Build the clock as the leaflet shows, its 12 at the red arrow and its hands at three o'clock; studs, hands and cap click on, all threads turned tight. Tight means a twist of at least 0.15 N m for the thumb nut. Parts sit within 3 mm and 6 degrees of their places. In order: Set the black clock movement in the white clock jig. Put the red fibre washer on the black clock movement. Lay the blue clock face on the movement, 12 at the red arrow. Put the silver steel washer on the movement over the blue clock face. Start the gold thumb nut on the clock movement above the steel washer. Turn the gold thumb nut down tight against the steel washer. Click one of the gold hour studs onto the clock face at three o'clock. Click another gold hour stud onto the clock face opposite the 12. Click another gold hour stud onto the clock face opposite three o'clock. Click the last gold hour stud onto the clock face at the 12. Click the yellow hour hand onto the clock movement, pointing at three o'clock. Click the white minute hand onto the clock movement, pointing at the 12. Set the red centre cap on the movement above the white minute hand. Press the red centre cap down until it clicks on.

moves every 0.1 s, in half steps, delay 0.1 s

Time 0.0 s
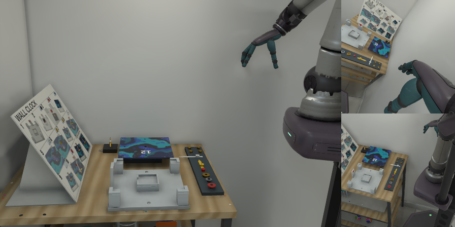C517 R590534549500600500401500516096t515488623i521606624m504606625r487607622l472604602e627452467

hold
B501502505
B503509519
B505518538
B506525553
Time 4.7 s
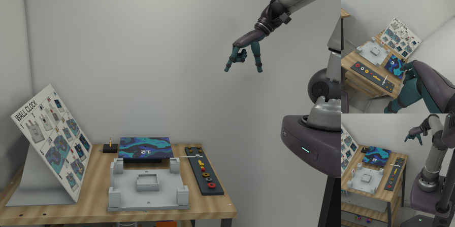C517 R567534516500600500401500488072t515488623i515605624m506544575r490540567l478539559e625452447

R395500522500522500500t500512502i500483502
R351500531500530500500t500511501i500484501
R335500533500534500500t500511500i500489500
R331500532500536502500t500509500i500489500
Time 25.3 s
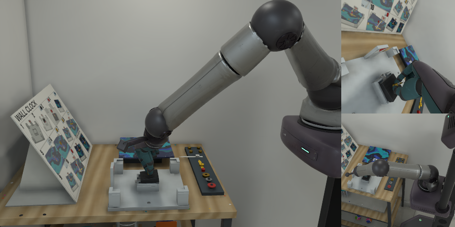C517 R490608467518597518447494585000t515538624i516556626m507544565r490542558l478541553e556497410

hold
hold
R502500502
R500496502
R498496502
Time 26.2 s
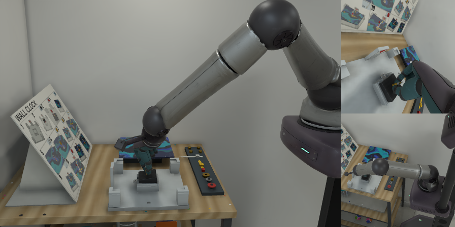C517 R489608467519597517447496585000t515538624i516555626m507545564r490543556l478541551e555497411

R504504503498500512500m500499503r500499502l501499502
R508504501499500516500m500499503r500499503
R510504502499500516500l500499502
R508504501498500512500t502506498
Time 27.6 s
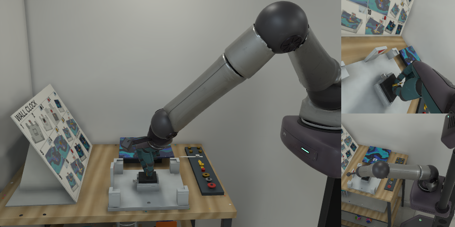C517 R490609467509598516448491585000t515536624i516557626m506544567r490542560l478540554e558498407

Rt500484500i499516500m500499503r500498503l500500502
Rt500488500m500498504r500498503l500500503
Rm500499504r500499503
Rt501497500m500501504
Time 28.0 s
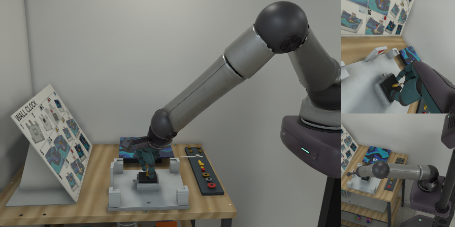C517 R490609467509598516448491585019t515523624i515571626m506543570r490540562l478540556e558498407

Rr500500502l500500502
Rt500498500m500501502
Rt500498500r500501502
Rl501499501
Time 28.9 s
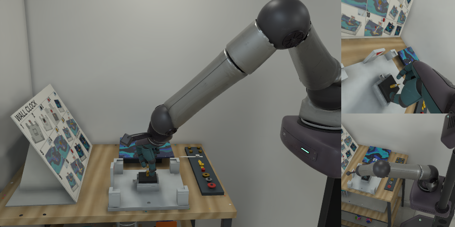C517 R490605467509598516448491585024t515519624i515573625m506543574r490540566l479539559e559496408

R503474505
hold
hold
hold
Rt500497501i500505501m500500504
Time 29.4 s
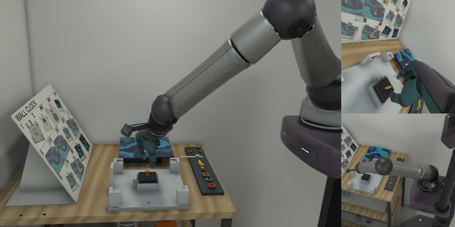C517 R490600467509598516448491585023t515520624i515573625m506543574r490540566l479539559e562491409

Rt500487502i502515502m499503521
Rt500476500i505525500m498524542
Rt500472498i507525498m500555545
Rt500479497i507518497m501554529
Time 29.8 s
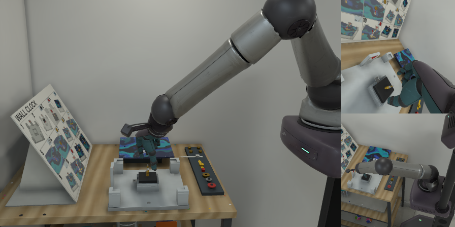C517 R490600467509598516448491585055t515504626i518593627m505554607r490540566l479539559e562491409

Rm502541509
Rm501518500
hold
R508496501500494500500t500505501i500495501m500493500
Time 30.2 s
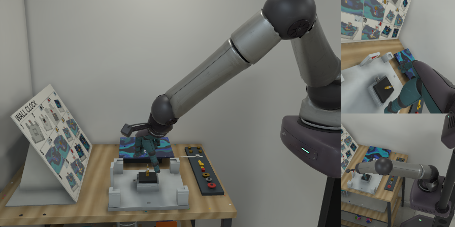C517 R490600467509598516448491585096t515488623i524606624m506605625r490540566l479539559e561491409

R546486503496470501500t500511501i500488501m500488500
R592476506490442500500t500515501i500486501m500488500
R633478507486418500500t500513500i500488500m500488500
R653486506484406499500t500512500i500489500m500488500
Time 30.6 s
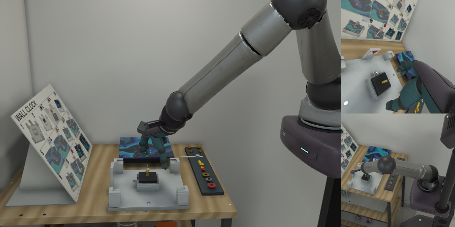C517 R498598467506599515433493574078t515501624i524593626m506594625r490540566l479539559e566486409

R659498505482402499500t500513500i500489500m500488500e547448524
R660504503482400499500t500514500i500489500m500488500e509468530
R654520502482404497500t500511500i500489500m500489500e459504532
R640538500482412499500t500503500i500499500m500498500r500500499e407542536
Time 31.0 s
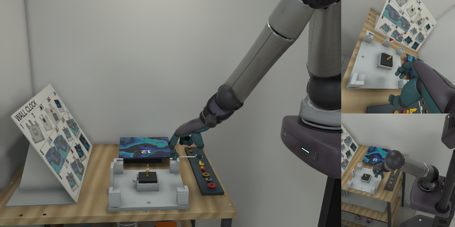C517 R522597468501600508404499528048t515516624i524579626m506579625r490540566l479539559e575476413

R607562501486434500500t500501500i500496500m500496500r499500500e372590529
R573580499488456500500m500498500e367618524
R540568502492476499500t500505499i499495499m500495499r500500499l500500499
R520546503t500501500i500499500m500499500r501500500l501500500
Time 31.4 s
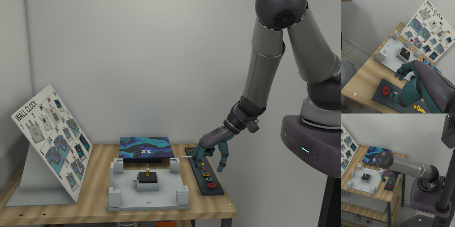C517 R539607468500600501400500491041t515518624i524574626m506574625r490540566l479539559e559487416

R508522503498496500500t500506499i500497499m500497499r500500499l500500499
Rt500501500i500499500m500499500r500500501l500500501
Rt500500501i500500501m500501500
Rt500498501i500501501
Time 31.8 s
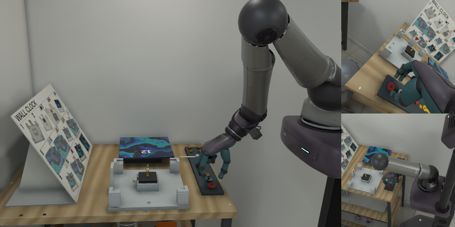C517 R541611468500600500401500488034t515523624i524572625m506571625r490540566l479539559e552495418

Ri500501500
hold
R502508502
R500524502
R500536502
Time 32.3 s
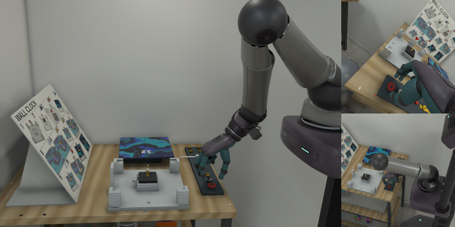C517 R540611468500600500401500488037t515521625i524573625m506573625r490540566l479539560e551496418

R500538502
R500530502
R502520502
hold
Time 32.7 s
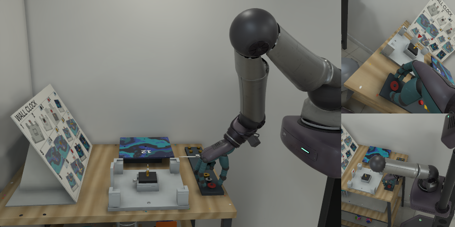C517 R540617468500600500401500489037t515521625i524573625m506573625r490540566l479539560e547502418

hold
hold
R502500502
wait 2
Rt500506500i500489500m500489500
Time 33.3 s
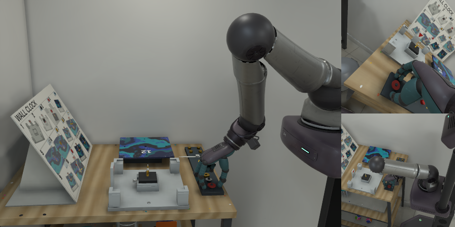C517 R540619468500600500401500489037t515521625i524573625m506573625r490540566l479539560e546504418

hold
Rt500506500i500495500m500493500
Rt500506500i500497500m500497500
Rt500505500i500498500
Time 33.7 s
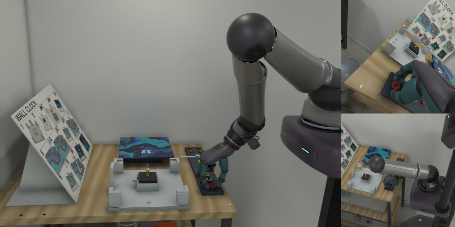C517 R540618468500600500401500489023t515526625i524564625m506564625r490540566l479539560e546504418

Rt500502499i500499500
Rt500506498i500497499m500497499r500500499l500500499
Rt501510497i499495498m500495498r500500497l501500497
R502496502t501512497m500495498
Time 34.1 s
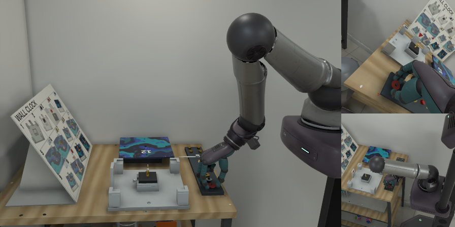C517 R540619468500600500401500489020t515528624i524563625m506563625r490540566l478539559e546504418

R502490502i499494498m500494498r500500497
R502476502r500500497l501500497
R502462500t500507498i499495499m500497499r500500497e525460494
R494438501r500500497e547426495
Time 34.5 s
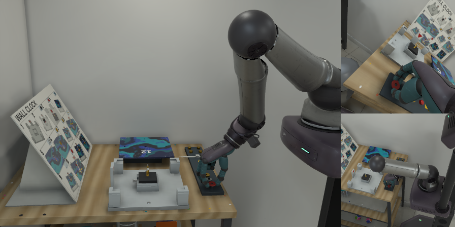C517 R540616468500600500401500489018t515529624i524563625m506561625r490540562l479539556e547502419

R480408501r500500497l500500498e581386503
R451400500l500500498
R419414501
R389442501r500501498l500501499e552436516
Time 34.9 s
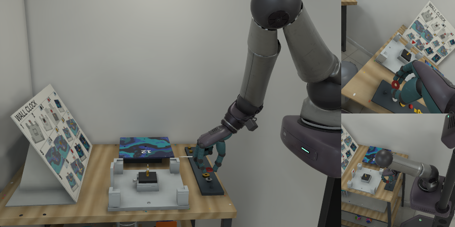C517 R536603468500600500401500488019t515529624i523563625m506561625r490540559l479539553e558487419

R368468502e516476513
R360486500e488504510
R358494500r499501499l500501499e472518512
R358498500e463526514
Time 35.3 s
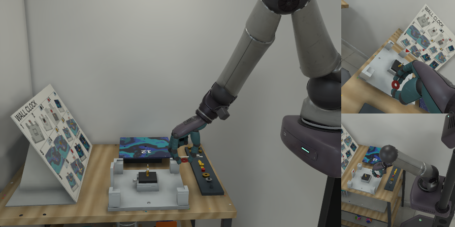C517 R514598467501600500401501488019t515529624i523563625m506561625r491541557l479540552e563479421

R358500500t501509498m500496499r499501499l500501499e457532516
R383504500t501511497i499494498m499496498r500501499
R425508500r500502499
hold
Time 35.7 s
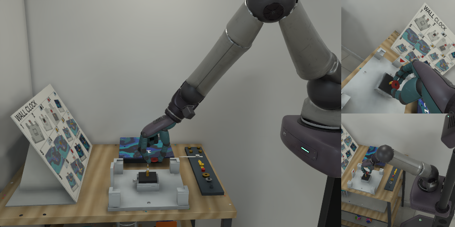C517 R493598467501600500401501488018t515529624i523563625m506561625r490542556l478541551e557484424

hold
R502502502t501507499i500496499m500498499
hold
R502500502
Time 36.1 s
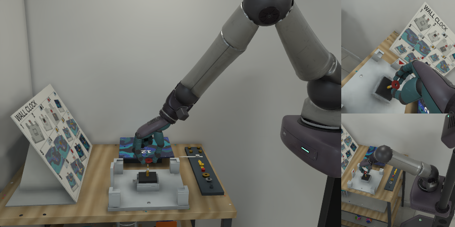C517 R490599467500600500401500488018t515529624i524563625m506561624r490543556l478541551e555485424

hold
R502500502
R502506500
R500514500
R500530500
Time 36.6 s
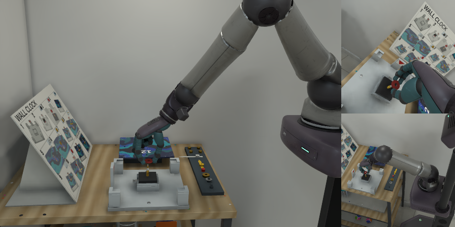C517 R490599467500600500401500489019t515529624i524563625m506561624r490543556l478541551e554486424

R502540502
R502542502
R502534500
R502528500
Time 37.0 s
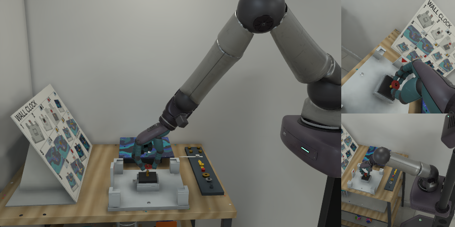C517 R490605467500600500401500489019t515529624i524563625m506561624r490543556l478541551e551490424

R502522500
hold
R502506502
R502502502
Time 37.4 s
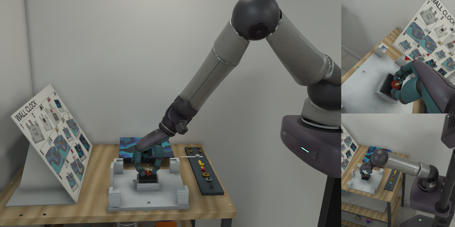C517 R490609467500600500401500488019t515529624i524563625m506561624r490543556l478541551e549493423

hold
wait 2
Rt500504499i499498499m500499500
Rt500499500i500499500m500499500
Rt500498500i500502500m500502500
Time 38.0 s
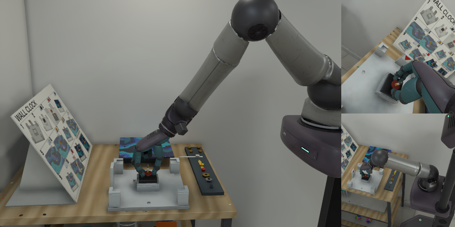C517 R490610467500600500401500489019t515529624i524563625m506562625r490543556l478541551e549494424

Rt500496500i500504500m500504500
Rt500494500i500507500m500508500r500499502l500499501
Rt500494500r500500504l500499504
Rt500494500r500499504l500499503
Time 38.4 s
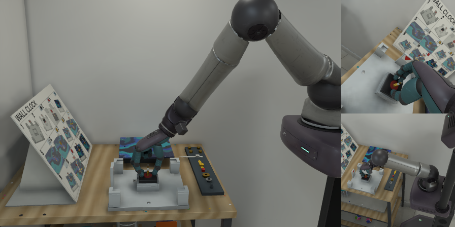C517 R490610467500600500401500489026t515525624i524567625m506566625r490543556l478541551e549494424

Rm501502500r500497504l501499506
Rt499500500r500498504
Rt500502500r500498504
R502480502t500503500r500500502l500500502e511490496
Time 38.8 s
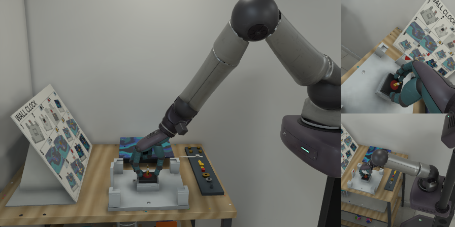C517 R490610467500600500401500489036t515520624i524570625m506570625r490540562l479540557e549494424

R502448502r500500502
R506422513494518501500r500500502
R513412534482552499500r500500502
R521428558468586499500e542426541
